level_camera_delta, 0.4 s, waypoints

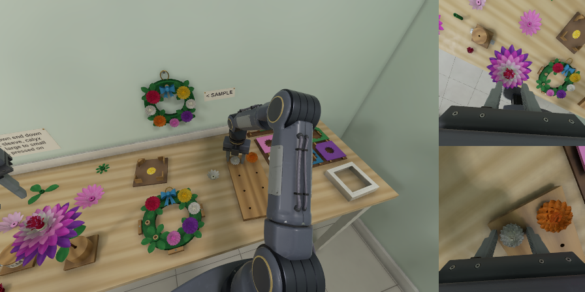R 74 688 583, 0 100 0, 98 0 -21, 56. L -458 380 213, 0 100 0, 77 0 63, 36. Base. Camera 723, 0 72 70, 100 0 0

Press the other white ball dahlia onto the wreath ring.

R500500500500500499479 L500500500 B500500500
